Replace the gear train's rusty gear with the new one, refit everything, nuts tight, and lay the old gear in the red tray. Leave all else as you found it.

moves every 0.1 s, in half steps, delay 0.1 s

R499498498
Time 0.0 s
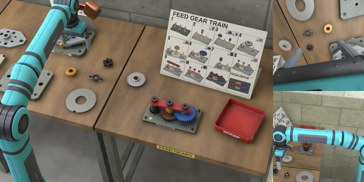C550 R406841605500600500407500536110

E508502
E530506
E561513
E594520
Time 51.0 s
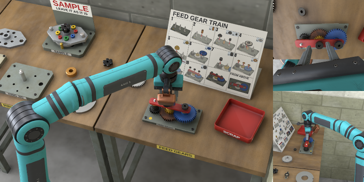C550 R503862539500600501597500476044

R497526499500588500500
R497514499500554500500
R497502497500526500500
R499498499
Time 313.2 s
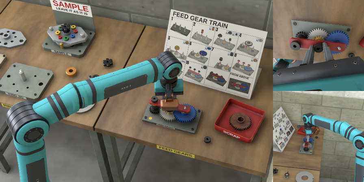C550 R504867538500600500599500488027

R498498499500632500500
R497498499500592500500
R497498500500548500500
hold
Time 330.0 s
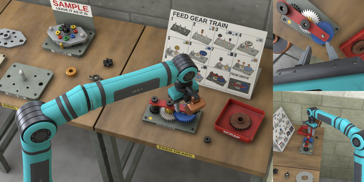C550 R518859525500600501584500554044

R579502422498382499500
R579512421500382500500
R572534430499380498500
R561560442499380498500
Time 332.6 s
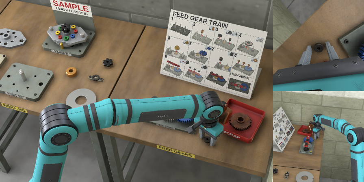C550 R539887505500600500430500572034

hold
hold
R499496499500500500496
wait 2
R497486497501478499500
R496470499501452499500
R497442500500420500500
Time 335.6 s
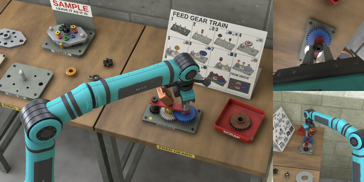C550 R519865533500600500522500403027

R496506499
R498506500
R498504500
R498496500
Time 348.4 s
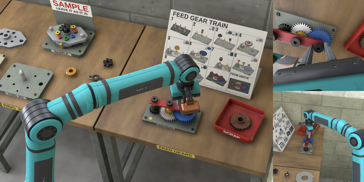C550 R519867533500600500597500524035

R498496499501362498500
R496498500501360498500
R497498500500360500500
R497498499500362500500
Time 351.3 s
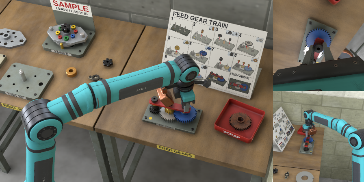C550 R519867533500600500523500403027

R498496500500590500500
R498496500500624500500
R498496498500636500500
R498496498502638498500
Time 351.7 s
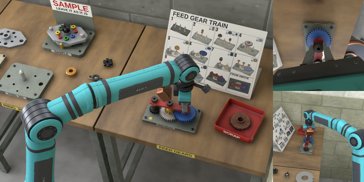C550 R519867533500600500480500402027

R497496499502638499500
R497496500502638499500
R499496499500638500500
R497496498500638500500
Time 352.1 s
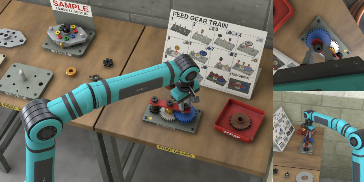C550 R519867533500600500414500449027

R496496499500638500500
R498496498500638498500
R498496498500638498500
R497496499500640500500
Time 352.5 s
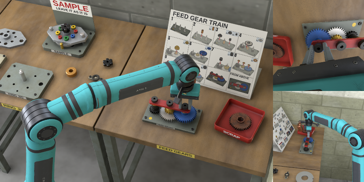C550 R519867533500600500404500530027

R497496499500640500500
R496496498500638500500
R497496498500638500500
R496496498500638500500
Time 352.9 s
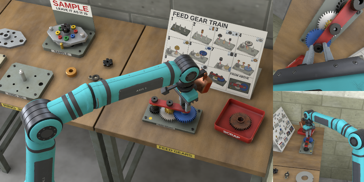C550 R519867533500600500458500591027

R496496499500638500500
R496496498500638500500
R498496498500638500500
R497496499500640500500
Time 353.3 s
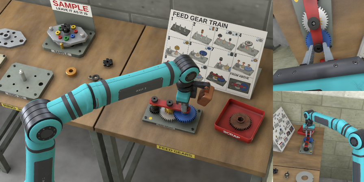C550 R519867533500600500539499592027

R497496500500640500500
R497496500500638500500
R497496498500638500500
R496496499500638500500
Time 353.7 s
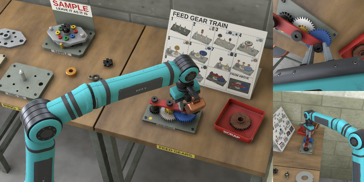C550 R519867533501600500595499532027

R496496500500638500500
R498496498500638500500
R497496499501632502500
R497496499501592502500
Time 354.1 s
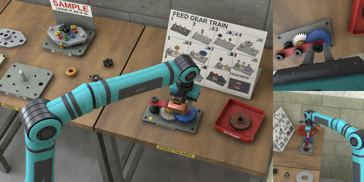C550 R519867533501600500587499451027

R497496500500548500500
hold
hold
hold
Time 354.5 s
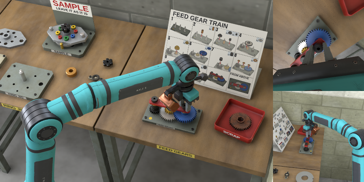C550 R519867533500600499561500420027

R498496499500500500510
R498496499500500500508
hold
hold
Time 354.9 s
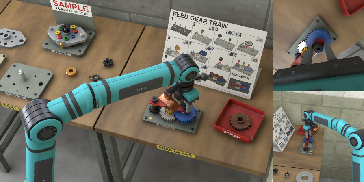C550 R519867533500600499560500420035

R497498498501492498500
R497498498501454498500
R496496499500410500500
R497496500500376500500
R497496500500364500500
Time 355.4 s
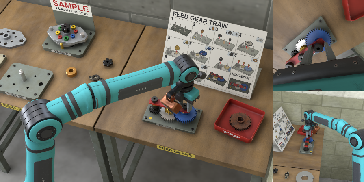C550 R519867533500600500577500436035

R497498499500362500500
R498496499500362500500
R498498498500362500500
R498496500500362500500
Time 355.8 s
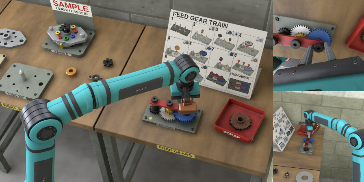C550 R519867533500600500599500513035

R498498499501362498500
R498496499501362498500
R497496497501360499500
R496496498500360500500
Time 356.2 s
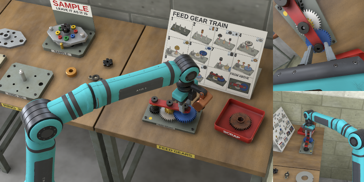C550 R519867533500600500556500583035

R497498499500362500500
R498498500500362500500
R498498500500362500500
R498496500500362500500
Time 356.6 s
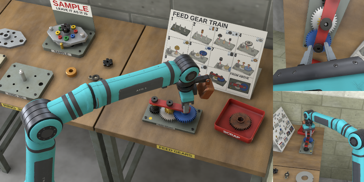C550 R519867533500600500476500597035

R496496498500362500500
R497496498500362500500
R497496497502362499500
R499498498502362499500
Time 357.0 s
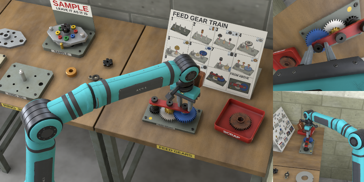C550 R519867533500600499412500547035

R498498499500362500500
R498498500500362502500
R498496500500360502500
R498496499500362500500
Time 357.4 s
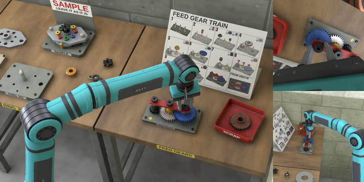C550 R519867533501600500406501466035

R497496498500362500500
R496496499500362500500
R497498499500362500500
R497498499500368500500
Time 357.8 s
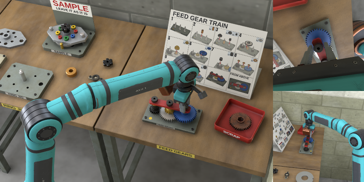C550 R519867533500600500462500408035

R498498498500408500500
R498496498500452500500
hold
R498496500498498500489
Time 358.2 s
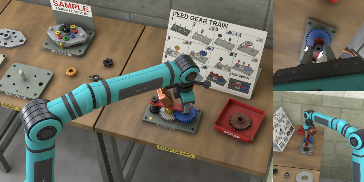C550 R519867533500600500522500402035

hold
hold
hold
R498498500500508498500
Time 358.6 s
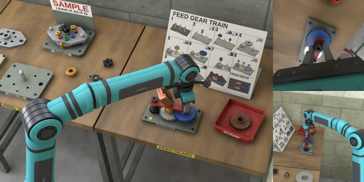C550 R519867533500600500523500403027

R498498500500546498495
R498498500500590500500
R498498498500622500500
R498498498500636500500
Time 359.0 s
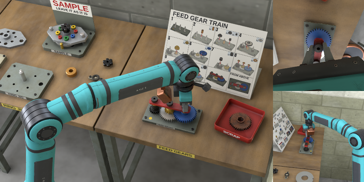C550 R519867533500600500490500401027

R498498498500638500500
R497498499500638500500
R499498498502638499500
R499498499501638499500
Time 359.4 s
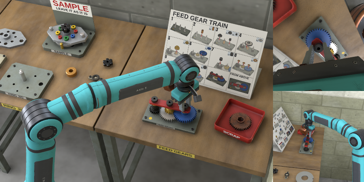C550 R519867533500600500420500440027

R497498498500638500500
R496498499500638500500
R498498498500640500500
R498498498500640500500
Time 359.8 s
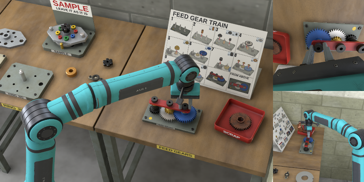C550 R519867533500600500402500519027

R497498499499638498500
R496498498499638498500
R496498498500638500500
R497498498500638500500
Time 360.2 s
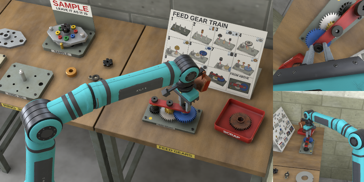C550 R519867533500600500449500586027

R496498498500638500500
R496498499500638500500
R496498498500640500500
R498498498500640500500
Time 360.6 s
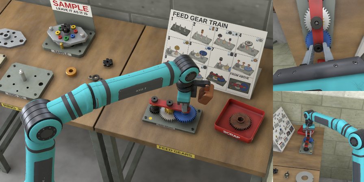C550 R519867533500600500529499596027

R497498499500638500500
R497498500500638500500
R496498499500638500500
R497498498500638500500
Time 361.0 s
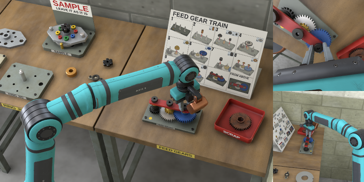C550 R519867533501600500591499542027

R496498499500638500500
R498498500502638500500
R498498498502640500500
R498498499500632500500
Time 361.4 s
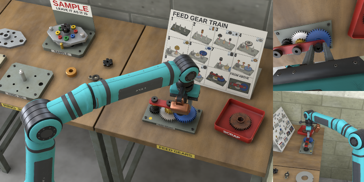C550 R519867533501600500592499461027

R497498499501592502500
R497498500501548502500
hold
hold
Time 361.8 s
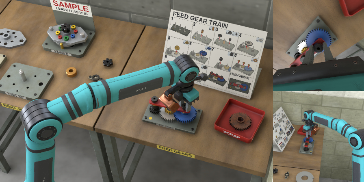C550 R519867533500600500561500421027

R498498499500500500500
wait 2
R498498499500500500510
R498498499500500500508
R498496499500492500500
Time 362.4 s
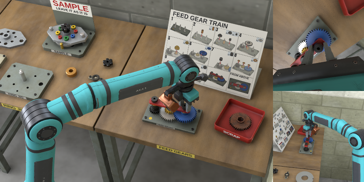C550 R519867533500600500560500420037

R496496499500452500500
R496496499500408500500
R496496499500376500500
R499496498500366500500
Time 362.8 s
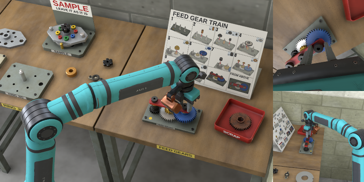C550 R519867533500600500577500437035

R497496499500362500500
R498498499500362500500
R498498500502362498500
R498498500502362498500
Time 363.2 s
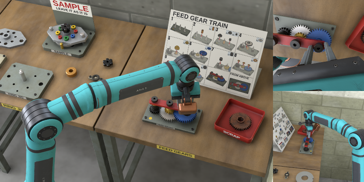C550 R519867533500600500599501514035

R498496499501362498500
R497496498500362500500
R497496497500362500500
R496498498500360500500
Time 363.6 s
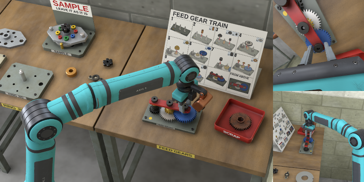C550 R519867533500600500556500583035

R497498499500360500500
R498496500500362498500
R498496500500362500500
R498496500502362500500
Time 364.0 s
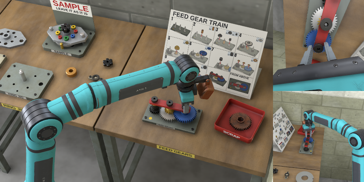C550 R519867533500600500476500597035

R496498498502362501500
R497498498500362500500
R497496497500362500500
R497496499500362500500
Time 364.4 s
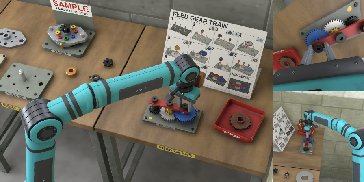C550 R519867533500600500412500547035

R498496499500362500500
R498498500500362500500
R498498500500362500500
R498498499500362500500
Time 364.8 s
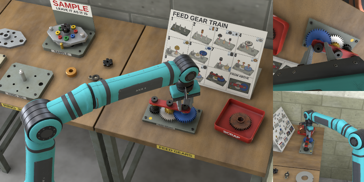C550 R519867533501600500406500466035

R498496499500360500500
R497496497500360500500
R497496499498362501500
R497498499498370501500
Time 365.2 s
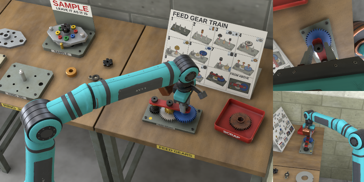C550 R519867533501600500462500407035

R498498500500408500500
R498498498500452500500
hold
R498496500500498500484
